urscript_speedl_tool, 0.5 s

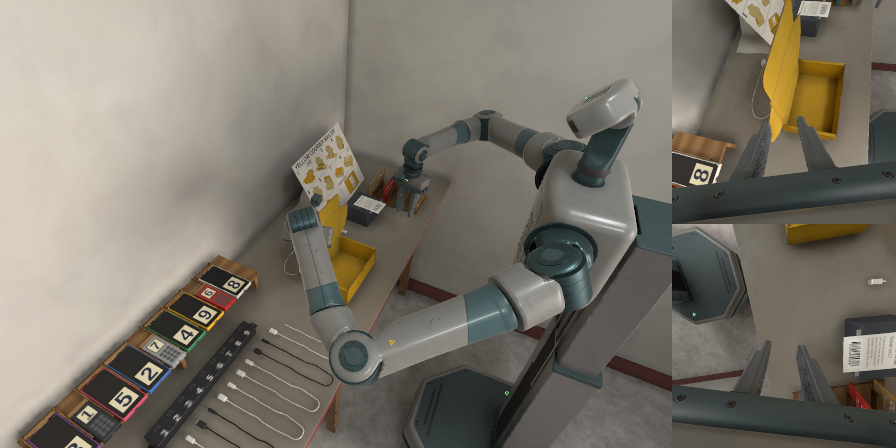R 287 954 1221, 0 100 0, -70 0 71, 40. L -53 836 895, 4 82 57, 99 5 -14, 40. Base. Camera 1096, 1 64 77, 100 -2 0

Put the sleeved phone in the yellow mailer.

speedl(in_tool([-0.230, 0.083, 0.017, 0.00, 0.01, -0.29]), a=5) # right
rq_move(176) # right
speedl(in_tool([0.078, -0.039, -0.035, -0.15, 0.27, 0.58]), a=5) # left
rq_move(175) # left
set_base([0.000, 0.000, 0.000])
